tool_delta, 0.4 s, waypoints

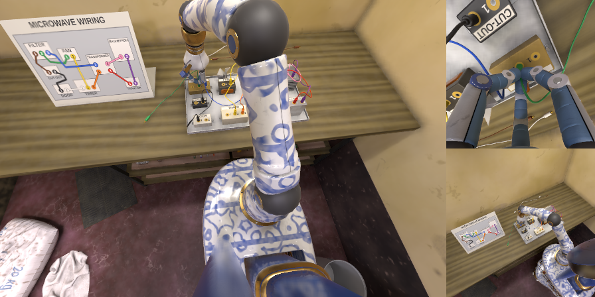R -104 543 560, -6 100 6, -57 -9 82, 1, tips 0 -8 146, 8 4 146, -7 5 146. Base. Head -7 66. Camera 1455, 0 91 41, 100 0 0

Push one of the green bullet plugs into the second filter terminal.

R499500507500500500499t500509496i488494493m513492492 B500500500
